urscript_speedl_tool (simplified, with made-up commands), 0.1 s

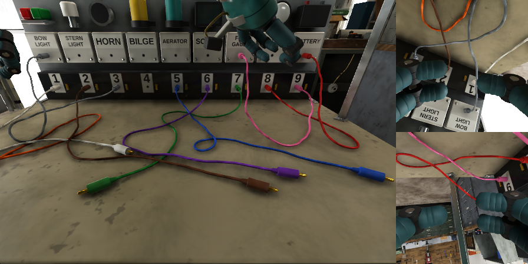R 148 41 359, 67 67 33, -33 -13 93, 25, tips 0 -22 129, 12 20 131, -12 21 131. L -336 62 311, 0 74 67, -93 24 -27, 26, tips 0 22 130, 12 -21 130, -12 -21 130. Base. Head 0 29. Camera 192, 0 48 88, 100 0 0

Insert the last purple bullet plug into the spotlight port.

right: speedl(in_tool([0.072, -0.109, -0.008, 0.53, -0.04, 0.59]), a=5)
right: rq_move(204)
right: set_thumb([0.000, 0.000, 0.000])
right: set_index([0.000, 0.000, 0.000])
right: set_middle([0.000, 0.000, 0.000])
left: speedl(in_tool([0.000, 0.000, 0.000, 0.00, 0.00, 0.00]), a=5)
left: rq_move(203)
left: set_thumb([0.000, 0.000, 0.000])
left: set_index([0.000, 0.000, 0.000])
left: set_middle([0.000, 0.000, 0.000])
set_base([0.000, 0.000, 0.00])
set_head([0.00, 0.00])
